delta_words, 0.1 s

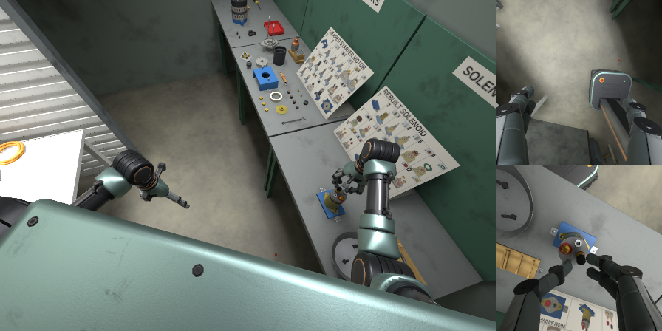R 357 701 317, -2 100 2, -70 -3 71, 20, tips 0 -19 146, 12 18 147, -12 18 147. L -288 681 255, 0 100 0, 97 0 -25, 126, tips 0 75 145, 12 -74 147, -12 -74 147. Base. Camera 1660, 0 86 50, 100 0 0

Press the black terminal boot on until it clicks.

R down 1 tipaway 0 open 1t500500500i500500500m500500500 L right 0
